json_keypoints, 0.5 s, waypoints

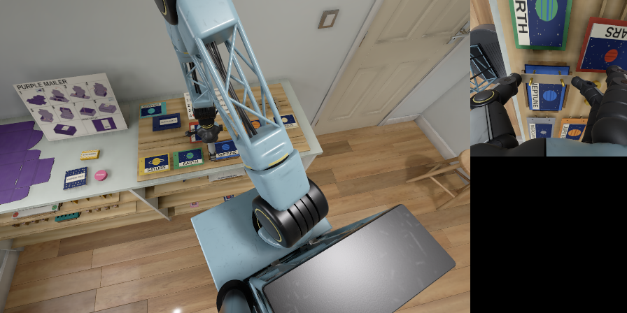R 541 40 68, 1 0 -100, 97 -26 1, 98, tips 0 -65 176, 30 111 168, 0 56 178, -30 111 168. Camera -2 175 940, 44 -21 -87, -44 -90 0
{"arm": {"points": [540.7, 40.3, 187.6, 484.4, 54.9, 67.2, 598.4, 24.5, 68.0], "thumb": [0.0, -65.3, 175.9], "index": [30.3, 110.7, 167.8], "middle": [0.0, 56.0, 177.9], "ring": [-30.3, 110.7, 167.8]}}

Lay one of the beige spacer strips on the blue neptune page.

{"arm": {"points": [541.5, 40.5, 166.2, 482.0, 56.1, 45.8, 602.5, 24.0, 46.7], "thumb": [0.0, -69.7, 175.9], "index": [30.3, 111.3, 167.1], "middle": [0.0, 60.4, 177.9], "ring": [-30.3, 111.3, 167.1]}}
